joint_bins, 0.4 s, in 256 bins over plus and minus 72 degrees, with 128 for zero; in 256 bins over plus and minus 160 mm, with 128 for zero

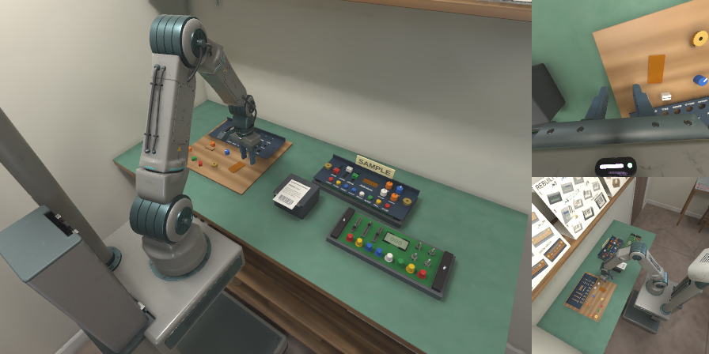R joints -16 30 -2 118 2 33 22, 487 109 100, -1 0 -100, 17 99 0, 38. Torso joints 596. Base. Camera -138 -483 820, 56 46 -69, 59 -81 -6

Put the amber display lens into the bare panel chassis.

114 139 128 118 128 127 143 87 128 128 128 128
